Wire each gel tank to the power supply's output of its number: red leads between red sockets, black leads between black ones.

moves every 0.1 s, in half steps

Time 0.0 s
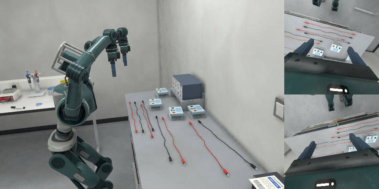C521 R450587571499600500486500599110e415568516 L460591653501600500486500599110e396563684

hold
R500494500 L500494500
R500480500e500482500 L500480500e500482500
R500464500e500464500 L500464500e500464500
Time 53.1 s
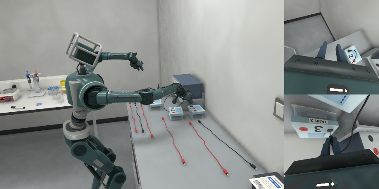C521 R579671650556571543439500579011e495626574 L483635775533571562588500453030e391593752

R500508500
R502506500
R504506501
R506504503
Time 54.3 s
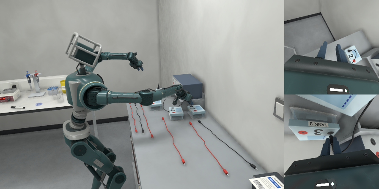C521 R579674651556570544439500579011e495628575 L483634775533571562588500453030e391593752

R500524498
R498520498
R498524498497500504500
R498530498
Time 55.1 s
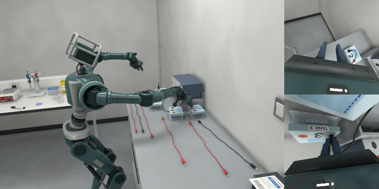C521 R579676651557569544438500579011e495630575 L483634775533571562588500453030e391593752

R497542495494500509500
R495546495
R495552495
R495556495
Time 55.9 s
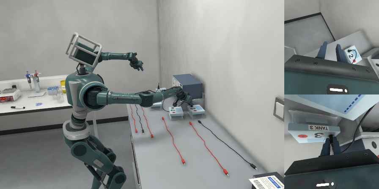C521 R579676651556569545438500578011e494630575 L483635775533571562588500453030e391593752

hold
hold
R502502498
R502500498
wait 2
R502500500500500500514
hold
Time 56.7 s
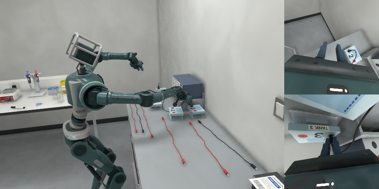C521 R579676651556570545438500578011e495630575 L483635775533571562588500453030e391593752

hold
R500500500
R489486492498500500500 L499508484500498500506
R472460476494498501500 L499522451500494500500
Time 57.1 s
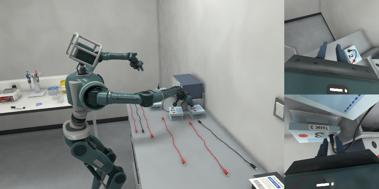C521 R579675650556570544438500578025e495629574 L483635774532571562589500454033e391593752

R463430469485492505500 L499536420500490500500
R465408469471484511500e500432490 L497544400500488500500
R463400471463480515500 L496552391500486502500e558490474
R456406463460480517500 L496554389500484502500e567488468
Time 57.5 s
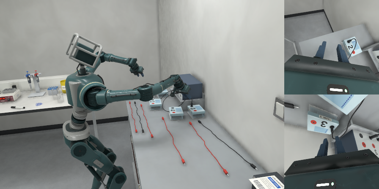C521 R571657643547581535430510571025e494616569 L482645753526571565592501462036e401592748

R439428446460478517505 L497552387500486500500e574496461
R418464428460478517500 L495554387500486500500e576504455
R406486415460478517500 L495552387498484500500e579510448
R401498408458478517500 L497552385498484500500e582516440
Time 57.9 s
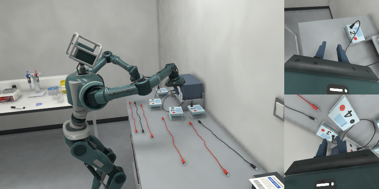C521 R554647629532593515418519554030e492606561 L481656728519571568596500473036e418593738

R401502408458480517500 L497552387500486500500e582524434
R401502408458480517500 L496556389500486500500e579532425
R403500409458480517500 L497562396498486500500e571540426
R403500409460478517500e480500454 L497572406498486500500e562550428
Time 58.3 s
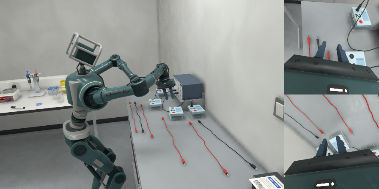C521 R532647609521597490409523535030e487603549 L481669704512571570599500483036e435599722

R403500410460478517500e476492455 L496574432500490500500
R403500410458480517500e467464459 L498568469
R404508413458480519500e464452465 L501548496
R408526416458480519500e469466470 L500522502498500500500
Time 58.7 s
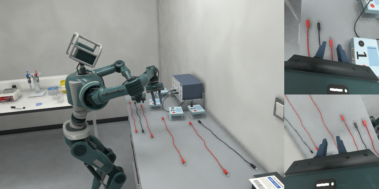C521 R511648590513592463403519513030e480597539 L480683695509570571599500488036e442609714

R428556429458480519500e490492488
R456588453460480517500e518516522
R479608474460480517500e538526546
R493612484462480517500
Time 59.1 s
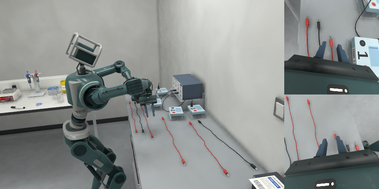C521 R500665578510578439400507493030e482599542 L480683695509571570599500488036e442609714

R500598490473486513500
R501576494489494506500
R501546496
R500518498
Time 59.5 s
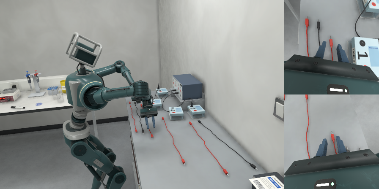C521 R500682576509570429401500486030e488607551 L480683695509571570599500488036e442609714

hold
hold
hold
R500508490500498498492 L502508511500498500494
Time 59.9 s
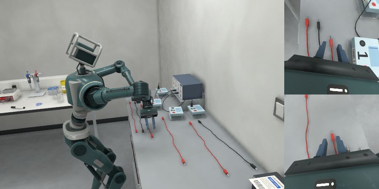C521 R500683576510571430401500486030e488607550 L480683695509571570599500488036e442609714

R501518482500496498500 L503518519
R500526478500496500500 L502526523
R500528478 L504528523
R501526484500498500500 L503526517
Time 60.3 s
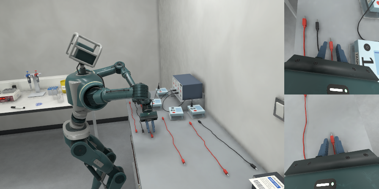C521 R500688572512570430401501484022e488609547 L481688700508571570599500489030e442612716

R501522492 L500522508
R500518498e503502505 L500518502
R500516500 L500514500
L500510500
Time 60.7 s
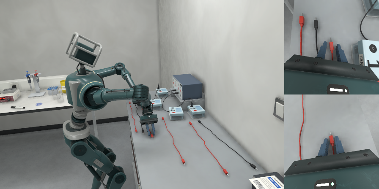C521 R500692571512570430401501483022e488611548 L481692701508570570599500489030e442614716

R500504500
hold
hold
L500506500
R502500502502500500478 L500502500498500502470
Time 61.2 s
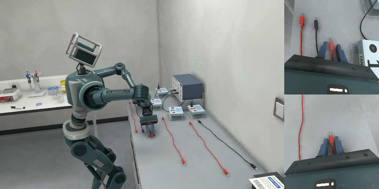C521 R500692571512570430401501483022e488611548 L481692701508570571599500489030e442615716

hold
R500500500500500500500
hold
L498502500500500500500
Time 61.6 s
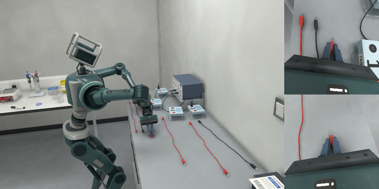C521 R500692571512571430401501483011e488611548 L481692701508571570599500489011e442614716

hold
R500494502 L498496498
R499464514500498500500 L500472488
R499430526502494498500 L504440478496498497500
R501402527507484495500 L503412474486488489500
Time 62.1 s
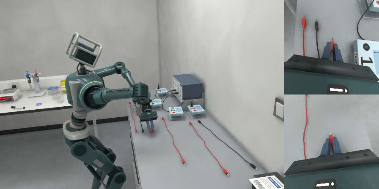C521 R500684574514571431402501481011e487607547 L482685698508571570599499489011e442611716

R504386523510472492500e468442465 L502394478475476481500e472440527
R510384532512466490500e467440471 L503386484472472476500e463438534
R517394548512466492500 L502386490470472476500e458446537
R528424579510466492500 L503388493470472476500e456452537
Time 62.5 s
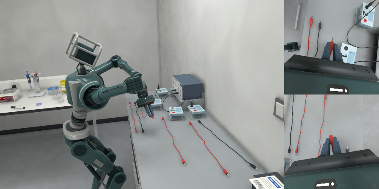C521 R502662580532575442408509462011e480595542 L482664694508582557599485507011e434598723

R537454609512464490500 L503386494470472476500e457456533
R539478625514464490500 L496388501470472478500e453460534
R539490629514464490500 L483392505468472478500e444464538
R539494629514464490500 L459402513470472476500
